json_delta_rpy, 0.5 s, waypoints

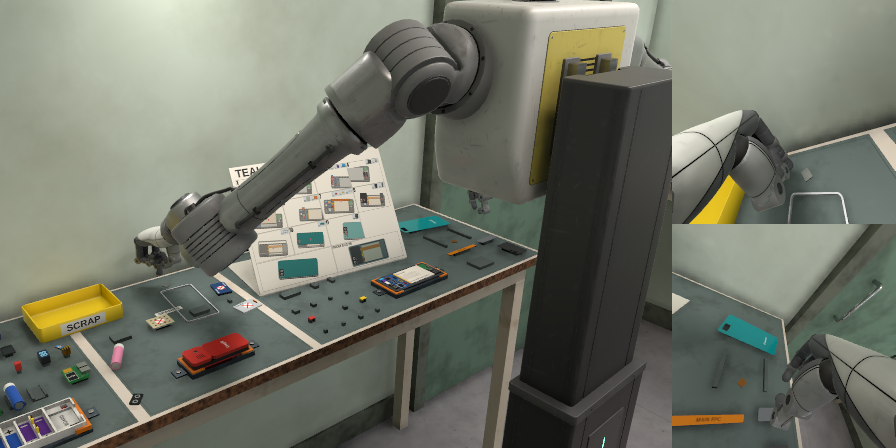R 446 -467 98, 0 0 -100, 88 -48 0, 9, tips 17 32 122, 18 69 124, 7 47 80, -11 44 71. L 742 320 45, 20 -2 -98, -93 -31 -19, 0, tips 23 -48 87, 19 -51 134, 7 -47 80, -11 -43 72. Base. Camera -518 901 697, 69 -62 -37, -66 -75 2

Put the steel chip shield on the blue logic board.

{"right": {"position": {"x": -0.1, "y": -0.2, "z": -0.1}, "thumb": {"thumb_x": 0.0, "thumb_y": -0.6, "thumb_z": 0.4}, "index": {"index_x": -0.1, "index_y": 0.2, "index_z": 0.1}, "middle": {"middle_x": -0.1, "middle_y": 0.1, "middle_z": 0.3}, "ring": {"ring_x": 0.0, "ring_y": -0.4, "ring_z": 0.0}}, "left": {"position": {"x": -2.8, "y": -2.2, "z": -5.4}, "rotation": {"roll": -4.0, "pitch": 9.5, "yaw": 10.0}, "thumb": {"thumb_x": 0.4, "thumb_y": -0.9, "thumb_z": 0.3}, "index": {"index_x": 0.0, "index_y": 0.0, "index_z": 0.2}, "middle": {"middle_x": 0.0, "middle_y": 0.0, "middle_z": -0.1}, "ring": {"ring_x": 0.2, "ring_y": 0.2, "ring_z": 0.1}}, "base": {"forward": 0.1, "left": 0.0, "turn_left": 0.0}}
